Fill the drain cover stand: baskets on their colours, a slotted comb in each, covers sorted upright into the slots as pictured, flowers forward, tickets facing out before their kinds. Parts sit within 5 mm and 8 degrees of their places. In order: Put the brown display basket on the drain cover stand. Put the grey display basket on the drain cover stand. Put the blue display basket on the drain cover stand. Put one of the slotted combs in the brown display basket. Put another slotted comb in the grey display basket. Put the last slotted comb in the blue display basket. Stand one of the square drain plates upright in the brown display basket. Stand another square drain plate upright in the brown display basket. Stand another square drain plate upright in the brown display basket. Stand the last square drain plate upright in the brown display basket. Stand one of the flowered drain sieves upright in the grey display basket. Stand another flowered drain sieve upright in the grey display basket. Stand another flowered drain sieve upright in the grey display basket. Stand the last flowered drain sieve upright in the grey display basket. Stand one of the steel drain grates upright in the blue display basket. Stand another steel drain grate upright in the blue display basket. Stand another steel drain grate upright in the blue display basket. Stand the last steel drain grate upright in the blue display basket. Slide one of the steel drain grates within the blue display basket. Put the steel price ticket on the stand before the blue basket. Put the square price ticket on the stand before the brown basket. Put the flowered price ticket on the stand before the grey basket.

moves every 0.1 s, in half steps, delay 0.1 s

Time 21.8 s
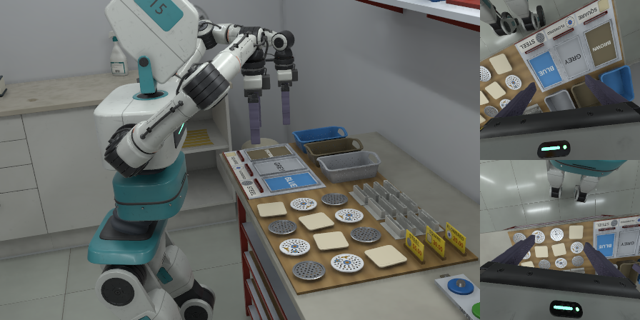C523 R504636619500600500506500600128e477581550 L532657715500600500506500600128e465586750

hold
B498500506
B492500521
B485500538
R497498503 L496498505 B481499548
B481499548
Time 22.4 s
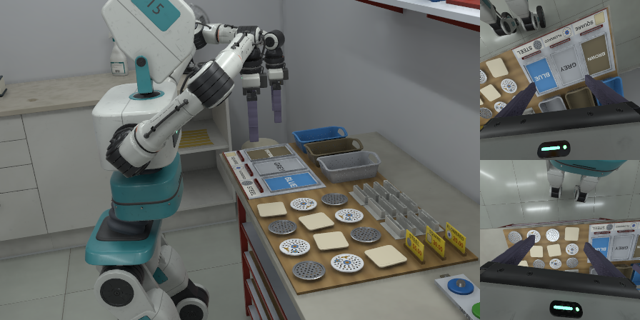C523 R500636628500600500496500600128e480581557 L518657727500600500496500600128e449586755

L500500500 B485499537
B493500519
hold
L505502498
hold
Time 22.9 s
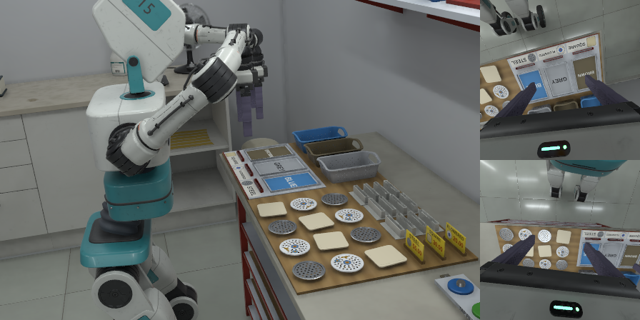C523 R497637634500600500489500599128e481581562 L508657734500600500489500599128e436586757

hold
L498500499
hold
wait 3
R502500501
R507502503501496496500
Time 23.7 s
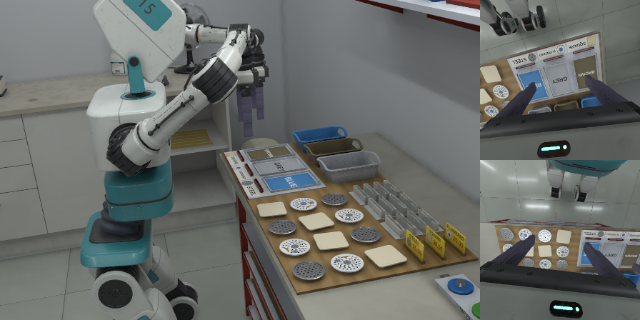C523 R497636634500600500489500599128e481581562 L508657734500600500489500599128e436586757

R514502503505494493500e496496494
R519502505507492492500e491494490
R526502506508488490500e489492489
R534502507508486486500e490492488
R540502507509482482500e489492485
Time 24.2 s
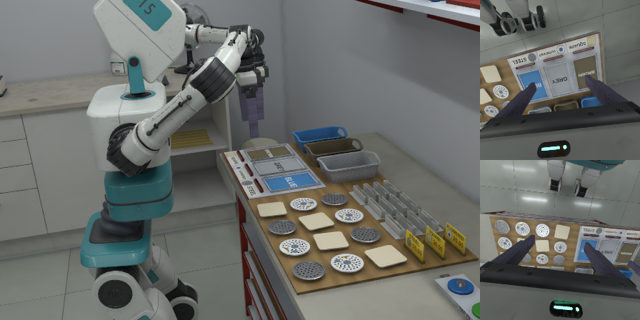C523 R502637635507600505481496598128e479580559 L508657734500600500489500599128e436586757

R545500506510480480500e486492482
R551496507509476476500e483490478
R557492507509472471500e481490478
R562488506510470469500e478490474
R562484505508466467500e477490472
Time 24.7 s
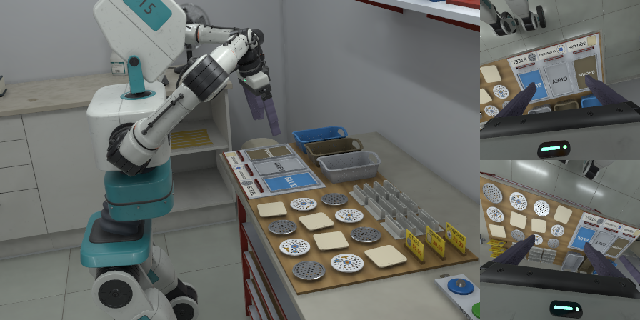C523 R516636638526595518459494591128e475577553 L508657734500600500489500599128e436586757

R566478502506462462500e473490468
R566472500502460456500e472490468
R565466497499458452500e470492467
R560460495498454450500e467494464
R553454495495452445500e463496462
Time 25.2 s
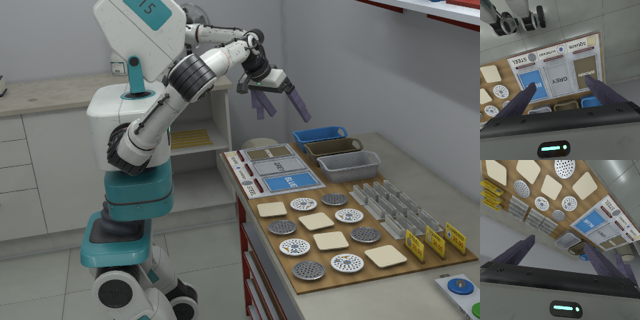C523 R533629638550579536429514569128e467575544 L508657734500600500489500599128e436586757

R547450494490452441500e463496462
R536444495487450437500e463498462
R526440495484448434500e461502462
R514436497482450429500e461506462
R504430501484452425500e465508463
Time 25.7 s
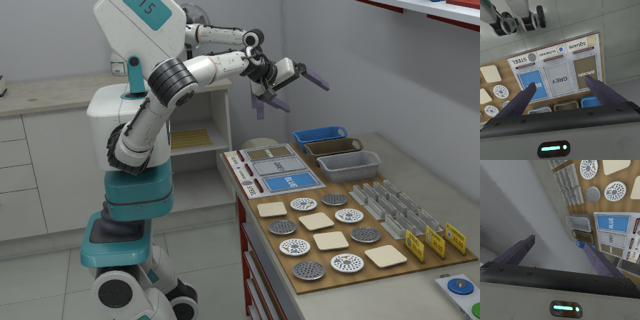C523 R544614637565549558428563528128e457575534 L508657734500600500489500599128e436586757

R492426505484452423500e469510464
R477424509485452422500e473514468
R462426511486452420500e479516471
R449436515487452422500e488516476
R437454519486452430500
